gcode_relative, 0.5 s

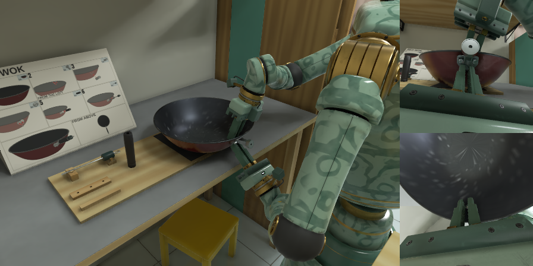R 375 145 87, 25 18 -95, -10 -97 -21, 9. L 356 152 59, 80 -21 56, -17 -98 -12, 7. Base. Camera 24 830 537, 49 -71 -50, -82 -57 1

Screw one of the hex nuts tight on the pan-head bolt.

T1 G91 G1 X0.0 Y0.0 Z0.0 A0.0 B0.0 C0.0 S6.0
T2 G91 G1 X0.4 Y-1.4 Z-0.9 A-8.9 B1.4 C-6.3 S22.3
